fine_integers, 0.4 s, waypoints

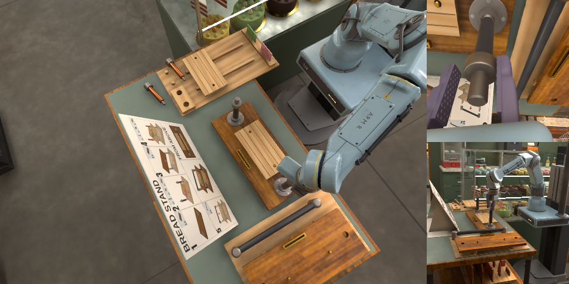R 569 343 155, 0 0 -100, -34 94 0, 41. Base. Camera 799 329 853, -11 -30 -95, -87 49 -5
56870,34336,15504,-5400,30926,8,4092,0,0,0

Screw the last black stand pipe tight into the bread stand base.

56910,34311,15503,-5445,30915,-6,93,-9,0,0
